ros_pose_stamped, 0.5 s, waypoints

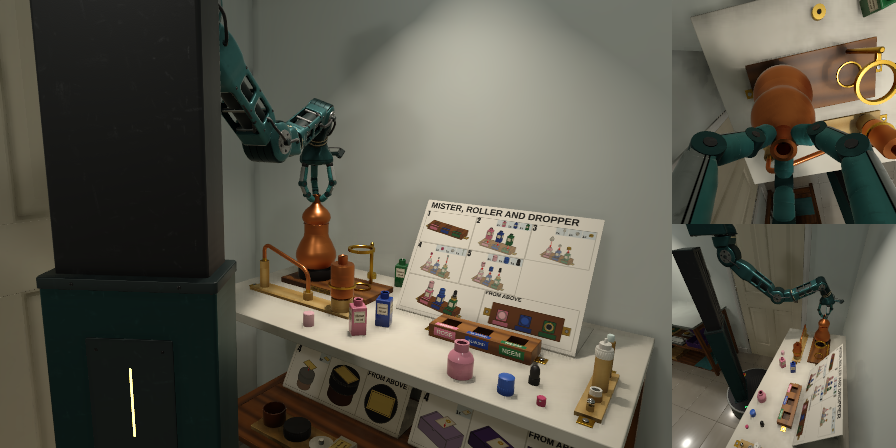R 622 -183 1054, 0 -2 -100, -97 -22 0, 17, tips 0 -17 151, 14 8 152, -15 9 151. Base. Camera -758 -288 1251, 98 3 -20, 4 -100 2
pose: {position: {x: 0.6224, y: -0.1827, z: 1.0537}, orientation: {x: 0.782, y: -0.623, z: 0.009, w: 0.008}}
gripper: {position: 0.0169}
thumb: {thumb_x: 0.0000, thumb_y: -0.0170, thumb_z: 0.1512}
index: {index_x: 0.0140, index_y: 0.0081, index_z: 0.1520}
middle: {middle_x: -0.0148, middle_y: 0.0085, middle_z: 0.1515}
base: {forward: 0.0000, left: 0.0000, turn_left: 0.000}

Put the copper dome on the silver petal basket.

pose: {position: {x: 0.6218, y: -0.1826, z: 1.0524}, orientation: {x: 0.782, y: -0.623, z: 0.003, w: 0.004}}
gripper: {position: 0.0403}
thumb: {thumb_x: 0.0000, thumb_y: -0.0402, thumb_z: 0.1554}
index: {index_x: 0.0213, index_y: 0.0123, index_z: 0.1509}
middle: {middle_x: -0.0213, middle_y: 0.0121, middle_z: 0.1506}
base: {forward: 0.0005, left: 0.0000, turn_left: 0.001}
